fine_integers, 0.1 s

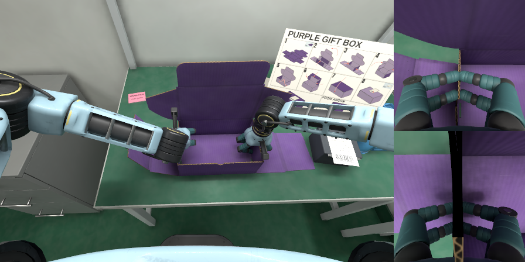R 447 -197 14, 2 0 -100, -4 100 0, 0, tips 19 -6 108, 19 7 108, -19 4 106, -19 -10 106. L 464 64 77, 60 2 -80, 3 -100 0, 0, tips 19 6 107, 19 -6 107, -19 -8 108, -19 6 109. Base. Head 0 57. Camera 119 1 641, 54 0 -84, 0 -100 0
44724,-19701,1432,-618,31215,5,0,1857,-641,10774,1857,745,10791,-1857,443,10582,-1857,-1004,10617,46383,6355,7746,-29762,-502,-9865,0,1895,570,10701,1857,-558,10737,-1857,-792,10798,-1857,649,10879,0,0,0,16,9958

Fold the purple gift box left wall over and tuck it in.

44774,-19789,597,-626,31426,13,0,1860,-285,10534,1857,87,10378,-1857,142,10497,-1857,-613,10435,46461,6286,7494,-29762,-421,-9715,0,1895,920,10704,1857,-918,10747,-1857,-1113,10828,-1857,984,10905,-3,2,3,16,9956
